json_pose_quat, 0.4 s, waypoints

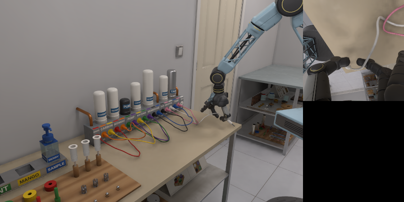R 416 396 862, 8 -19 -98, 98 18 5, 16, tips 0 -21 158, 30 124 157, 0 18 160, -30 125 157. Base. Camera -698 1156 1415, 91 -27 -33, -29 -96 0
{"arm": {"position": [0.416, 0.396, 0.862], "rotation": [0.092, 0.640, 0.761, -0.044], "gripper": 0.016, "thumb": [0.000, -0.021, 0.158], "index": [0.030, 0.124, 0.157], "middle": [0.000, 0.018, 0.160], "ring": [-0.030, 0.125, 0.157]}, "base": [0.000, 0.000, 0.000]}

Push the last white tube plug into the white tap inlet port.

{"arm": {"position": [0.388, 0.417, 0.891], "rotation": [0.049, 0.796, 0.602, -0.038], "gripper": 0.003, "thumb": [0.000, -0.017, 0.158], "index": [0.030, 0.125, 0.157], "middle": [0.000, 0.010, 0.160], "ring": [-0.030, 0.126, 0.157]}}
